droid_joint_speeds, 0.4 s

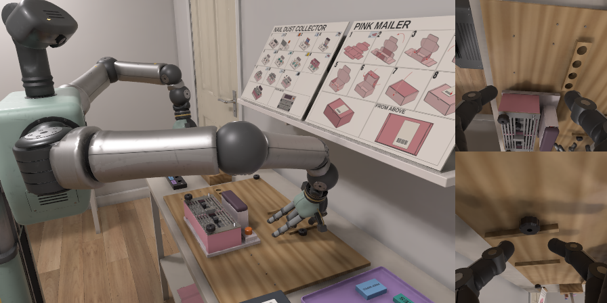R joints 96 31 -116 67 -43 31 -34, 693 -150 59, 11 49 -86, -99 16 -4, 37, tips 0 -28 145, 23 98 133, 0 26 147, -23 98 133. L joints 121 60 -115 117 -73 22 -32, 469 257 173, 0 -24 -97, 100 -1 0, 74, tips 0 47 145, 23 -103 129, 0 -45 147, -23 -98 133. Torso joints 663. Base. Camera 145 -936 614, 35 88 -32, 92 -39 -4

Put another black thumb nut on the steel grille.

[-0.02, -0.02, -0.01, -0.04, 0.01, 0.02, -0.03, 0.71, 0.000, 0.000, 0.000, 0.000, 0.000, 0.000, 0.000, 0.000, 0.000, 0.000, 0.000, 0.000, 0.00, 0.00, 0.00, 0.00, 0.00, 0.00, 0.00, 0.41, 0.000, 0.000, 0.000, 0.000, 0.000, 0.000, 0.000, 0.000, 0.000, 0.000, 0.000, 0.000, 0.000, 0.000, 0.000, 0.000]
